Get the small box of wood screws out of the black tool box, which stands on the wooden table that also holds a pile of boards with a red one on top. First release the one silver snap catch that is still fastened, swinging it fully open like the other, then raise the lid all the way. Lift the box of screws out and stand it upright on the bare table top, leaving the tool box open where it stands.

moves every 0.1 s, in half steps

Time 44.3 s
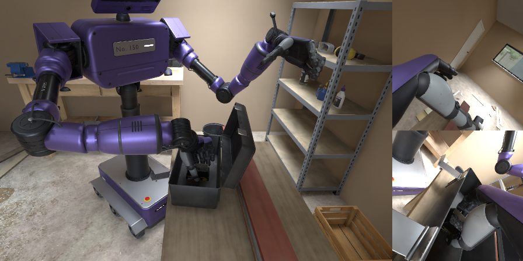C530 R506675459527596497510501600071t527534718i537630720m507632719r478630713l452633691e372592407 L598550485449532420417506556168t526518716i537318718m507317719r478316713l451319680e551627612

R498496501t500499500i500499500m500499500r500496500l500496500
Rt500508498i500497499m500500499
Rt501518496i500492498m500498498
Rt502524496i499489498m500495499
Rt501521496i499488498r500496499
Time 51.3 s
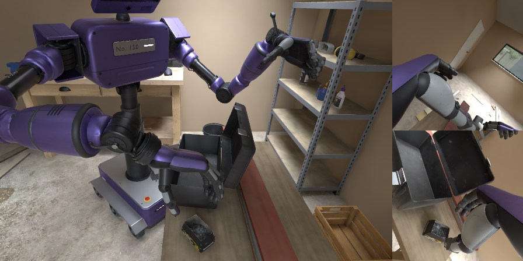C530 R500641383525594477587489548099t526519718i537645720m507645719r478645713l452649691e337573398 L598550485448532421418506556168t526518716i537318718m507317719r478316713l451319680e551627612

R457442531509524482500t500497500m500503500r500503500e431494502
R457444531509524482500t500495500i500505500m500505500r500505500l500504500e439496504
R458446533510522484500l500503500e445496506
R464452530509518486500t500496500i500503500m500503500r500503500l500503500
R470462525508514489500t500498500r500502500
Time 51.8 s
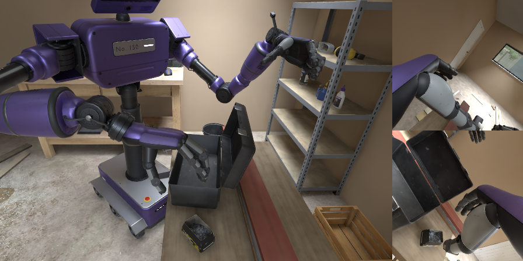C530 R490626391536590475592471525111t526513718i537650720m507650719r478651713l451656691e313569400 L598550485448532421418507556168t526518716i537318718m507317719r478316713l451319680e551627612

R483482515504508495500
hold
Rl500502499
hold
Rl499503499
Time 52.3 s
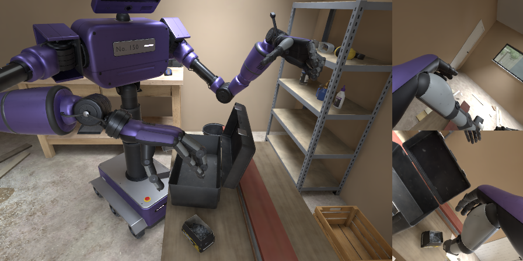C530 R489625392536590476592470523112t526513718i537651720m507651719r478652713l453652692e310569400 L598550485449532420417506556168t526518716i537318718m507317719r478316713l451319680e551627612

R496496502l499504499
hold
R496498502l499504499
Rl500501500
hold
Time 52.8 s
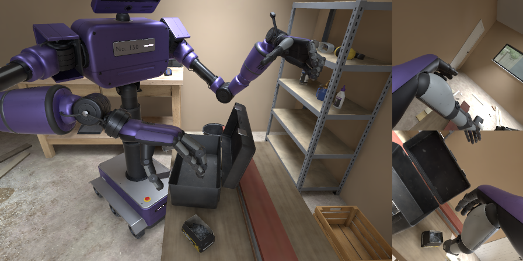C530 R488625392536590476592470523112t526513718i537651720m507651719r478652713l452656691e309569400 L598550485449532420417506556168t526518716i537318718m507317719r478316713l451319680e551627612

hold
hold
hold
hold
hold
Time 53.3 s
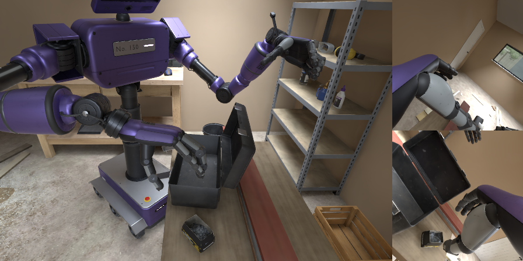C530 R488625392536590476592470523112t526513718i537651720m507651719r478652713l452656691e309569400 L598550485449532420417506556168t526518716i537318718m507317719r478316713l451319680e551627612

hold
hold
hold
hold
hold
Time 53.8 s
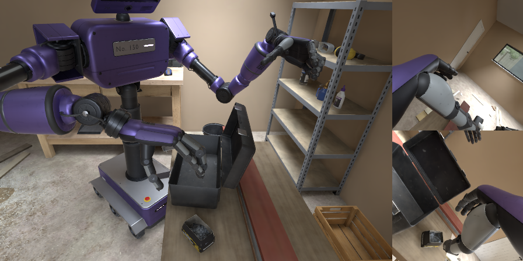C530 R488625392536590476592470523112t526513718i537651720m507651719r478652713l452656691e309569400 L598550485449532420417506556168t526518716i537318718m507317719r478316713l451319680e551627612

done
